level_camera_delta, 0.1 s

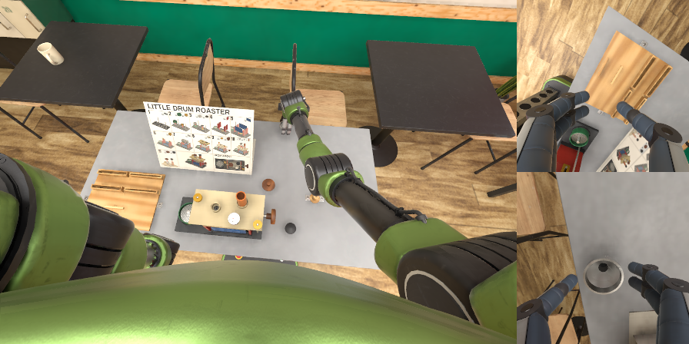R 130 838 616, 0 100 0, -9 0 -100, 71, tips 0 -45 145, 12 43 146, -12 44 147. L -579 662 184, 0 100 0, -32 0 95, 38, tips 0 28 145, 12 -27 146, -12 -27 146. Base. Camera 896, 0 91 40, 100 0 0

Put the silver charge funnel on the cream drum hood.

R500507500500500500501t500500500i500500500m500500500 L500500500500500500501t500500500i500500500m500500500 B500500500
